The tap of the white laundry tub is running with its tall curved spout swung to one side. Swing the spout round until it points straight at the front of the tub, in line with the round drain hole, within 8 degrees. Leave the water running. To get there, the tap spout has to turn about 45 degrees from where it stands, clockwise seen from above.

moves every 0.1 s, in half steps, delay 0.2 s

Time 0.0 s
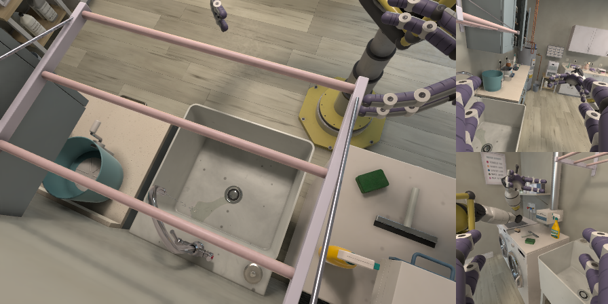C571 R497681440558509419419500442202t529383735i529616735m471616735r471384735e501755575 L568640348406511533532486594202t529617735i529383734m471383734r471617734e684728265

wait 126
L491504495t500488500i500512500m500512500r500488500
L481510493
L464518486501502498500t500489500i500511500m500511500r500489500
L450524479502502496500t500494500i500511500m500511500r500489500
L435534473501500494500t500495500i500511500m500511500r500489500
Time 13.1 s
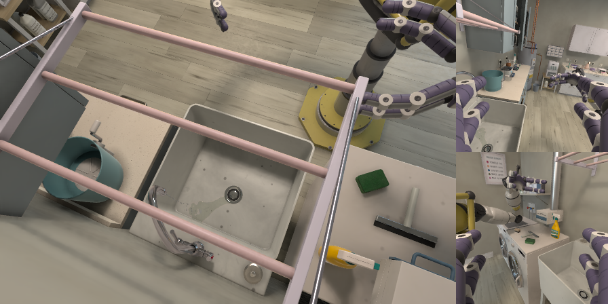C571 R497681440558509419419500442202t529383735i529616735m471616735r471384735e501755575 L564642346407512534532486594184t529605735i529396735m471396735r471605735e683729265

L423540470501498494500t500495500i500511500m500511500r500489500
L415546468499496493500t500493500i500511500m500511500r500489500
L411550468500494491500t500492500i500511500m500511500r500489500
L411552468500492491500t500492500i500511500m500511500r500489500e471496499
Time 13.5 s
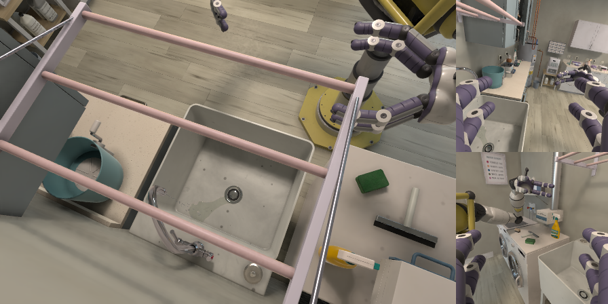C571 R497681440558509419419500442202t529383735i529616735m471616735r471384735e500755575 L551649341408516535532484593166t529598735i529407735m471407735r471593735e682730266

L414552471500490491500t500492500i500511500m500511500r500489500e462500501
L414552471498488490500t500491500i500511500m500511500r500489500e454500499
L411554472498486490500t500491500i500511500m500511500r500488500
L411554472498486490500t500491500i500512500m500512500r500488500
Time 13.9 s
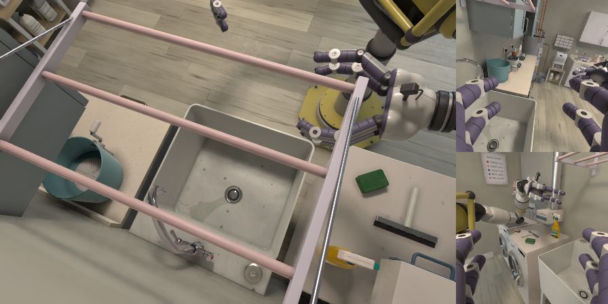C571 R497681440558509419419500442202t529383735i529616735m471616735r471384735e501755575 L532660335408523531527483595141t529588735i529421735m471421735r471579735e675730265

L411554472497484489500t500491500i500512500m500512500r500488500
L413554473497484489500t500490500i500510500m500510500r500495500
L412554475495482488500t500490500i500505500m500505500r500495500
L412554475495480488500t500490500i500503500m500503500r500496500
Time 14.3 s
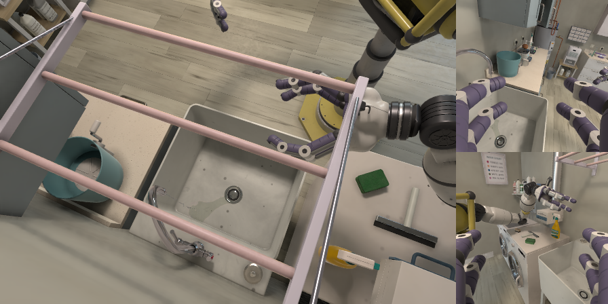C571 R497681440558509419419500442202t529383735i529616735m471616735r471384735e500755575 L510674328407532521516483597112t529574735i529437735m471437735r471564735e659730267

L410554474496480487500t500497500i500501500m500501500r500499500
L411554477496478487500t500496499i500509499m500509499r500491499e414504523
L409554476496478487500t500495500i500501500m500501500r500499500e408506530
L409552476495476488500t500495500
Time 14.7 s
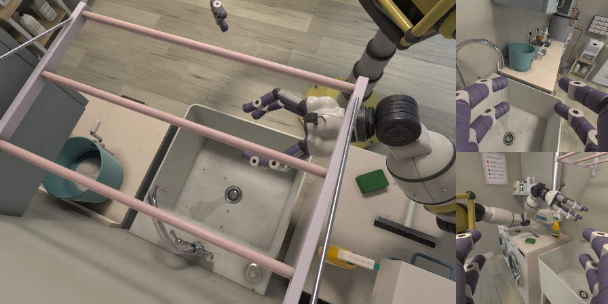C571 R497681440558509419419500442202t529383735i529616735m471616735r471384735e500755575 L491686322409541508502485599100t529566735i529440735m471440735r471561735e642730270

L408550473493474487500t500496500
L408548473493472487500
L406546472494472486500
L411542472493474487500
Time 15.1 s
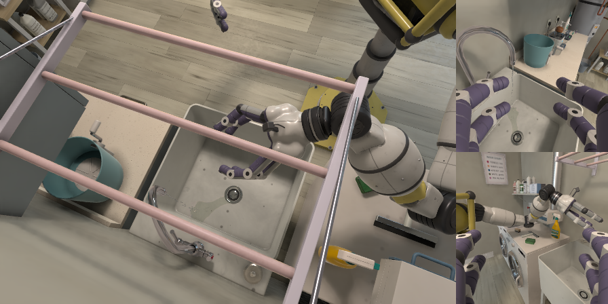C571 R497681440558509419419500442202t529383735i529616735m471616735r471384735e500755575 L475696316413549494486489598095t529561735i529440735m471440735r471560735e628730275

L414538471495474488500e410484548
L422532473494474490500e419486548
L428526474494476490500
L439518478495480493500
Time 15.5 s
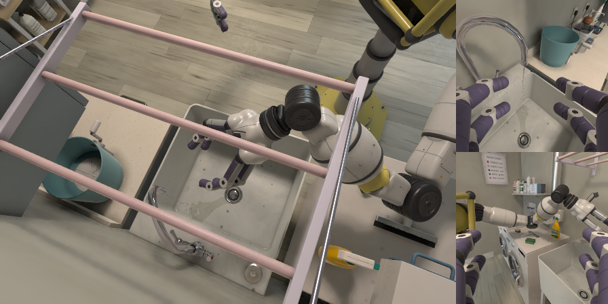C571 R497681440558509419419500442202t529383735i529616735m471616735r471384735e500755575 L454706309423558475466495594095t529560734i529440735m471440735r471560735e605726287

L451512482496484495500
L469506486496488498500
L480502490498492499500
L491500495
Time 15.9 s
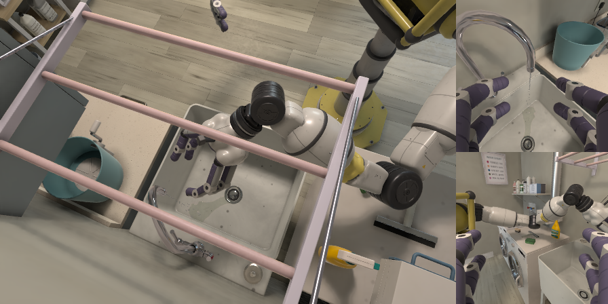C571 R497681440558509419419500442202t529383735i529616735m471616735r471384735e500755575 L444709305429562466456499590095t529560734i529440735m471440735r471560735e596722293

hold
hold
hold
hold
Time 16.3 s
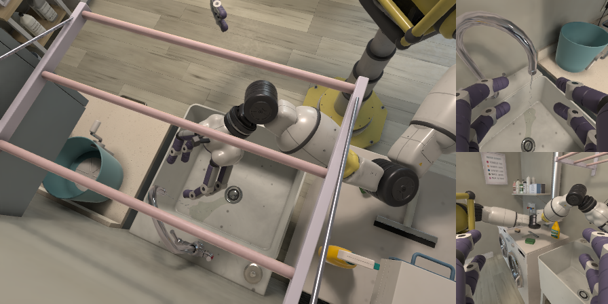C571 R497681440558509419419500442202t529383735i529616735m471616735r471384735e501755575 L443710304430562464454500589095t529560734i529440735m471440735r471560735e593720295

hold
hold
hold
hold
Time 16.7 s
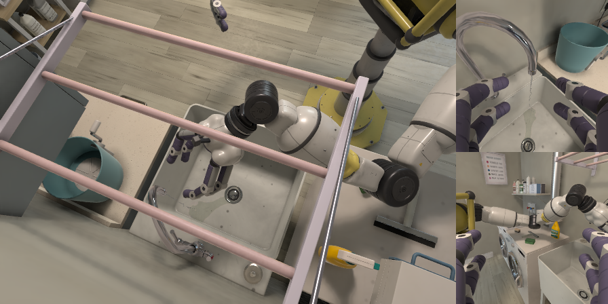C571 R497681440558509419419500442202t529383735i529616735m471616735r471384735e501755575 L443710304430562464454500589095t529560734i529440735m471440735r471560735e593720295

hold
hold
hold
hold
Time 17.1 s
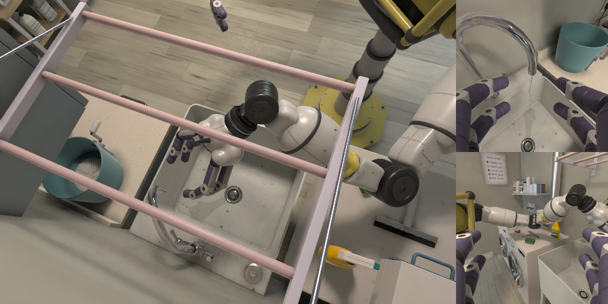C571 R497681440558509419419500442202t529383735i529616735m471616735r471384735e501755575 L443710304430562464454500589095t529560734i529440735m471440735r471560735e593720295

hold
hold
hold
hold
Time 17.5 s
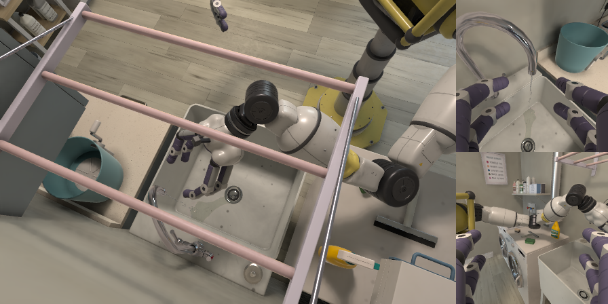C571 R497681440558509419419500442202t529383735i529616735m471616735r471384735e501755575 L443710304430562464454500589095t529560734i529440735m471440735r471560735e593720295

hold
hold
hold
hold
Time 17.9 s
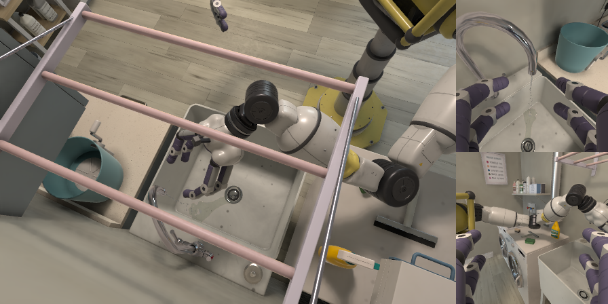C571 R497681440558509419419500442202t529383735i529616735m471616735r471384735e501755575 L443710304430562464454500589095t529560734i529440735m471440735r471560735e593720295

hold
hold
hold
hold
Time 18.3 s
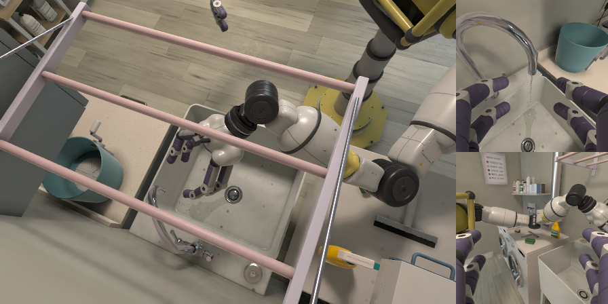C571 R497681440558509419419500442202t529383735i529616735m471616735r471384735e501755575 L443710304430562464454500589095t529560734i529440735m471440735r471560735e593720295

hold
hold
hold
hold
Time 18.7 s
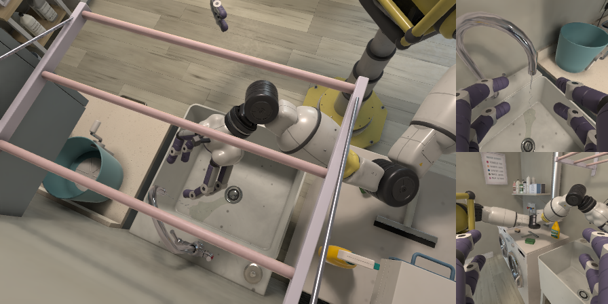C571 R497681440558509419419500442202t529383735i529616735m471616735r471384735e501755575 L443710304430562464454500589095t529560734i529440735m471440735r471560735e593720295

hold
hold
hold
hold
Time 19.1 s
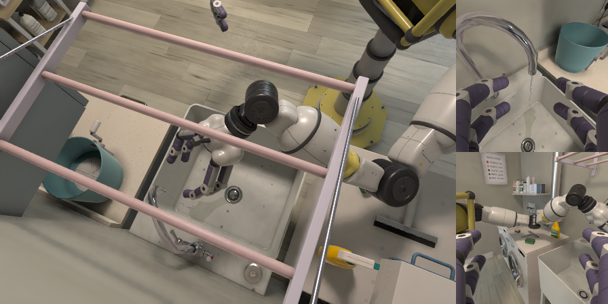C571 R497681440558509419419500442202t529383735i529616735m471616735r471384735e501755575 L443710304430562464454500589095t529560734i529440735m471440735r471560735e593720295

hold
hold
hold
hold
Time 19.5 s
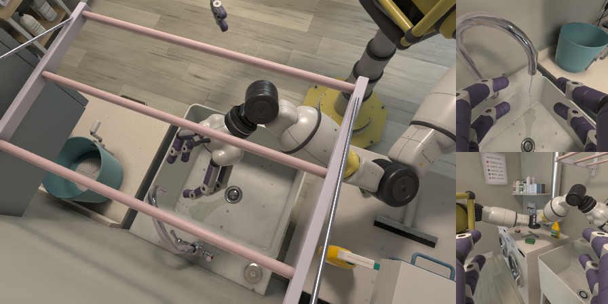C571 R497681440558509419419500442202t529383735i529616735m471616735r471384735e501755575 L443710304430562464454500589095t529560734i529440735m471440735r471560735e593720295

hold
hold
hold
hold
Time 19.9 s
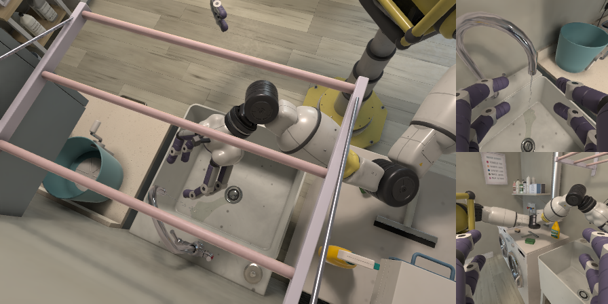C571 R497681440558509419419500442202t529383735i529616735m471616735r471384735e501755575 L443710304430562464454500589095t529560734i529440735m471440735r471560735e593720295

hold
hold
hold
hold
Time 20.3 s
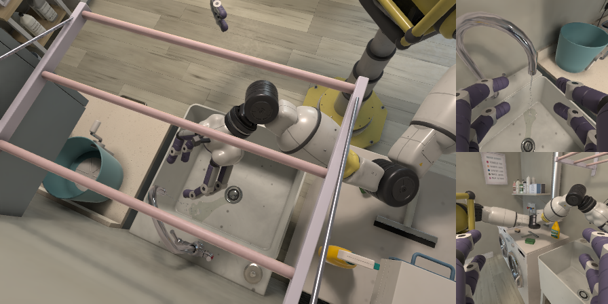C571 R497681440558509419419500442202t529383735i529616735m471616735r471384735e501755575 L443710304430562464454500589095t529560734i529440735m471440735r471560735e593720295

hold
hold
hold
hold
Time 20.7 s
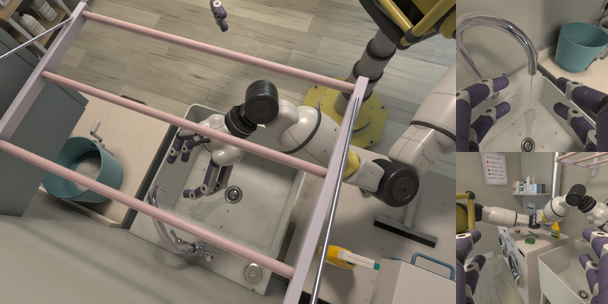C571 R497681440558509419419500442202t529383735i529616735m471616735r471384735e501755575 L443710304430562464454500589095t529560734i529440735m471440735r471560735e593720295

hold
L498500499t500499500i500501500m500501500r500499500
L486504493t500488500i500512500m500512500r500488500
L470506485
